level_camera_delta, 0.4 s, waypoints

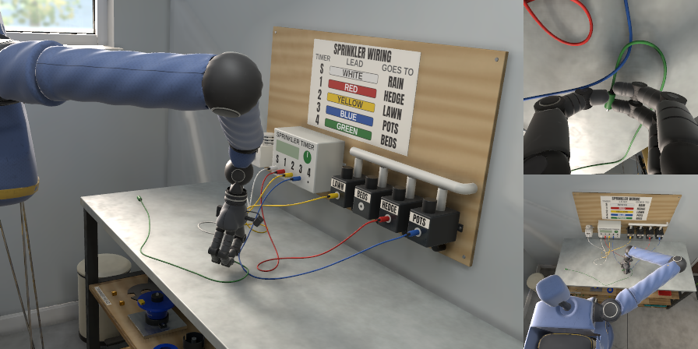R -54 683 1513, -7 100 4, -43 1 -90, 4, tips 0 -14 158, 15 12 159, -15 12 160. Base. Camera 1583, 2 27 96, 100 -6 0

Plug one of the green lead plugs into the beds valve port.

R500472500500501500496t500515489i500488493m500485492 B500500500
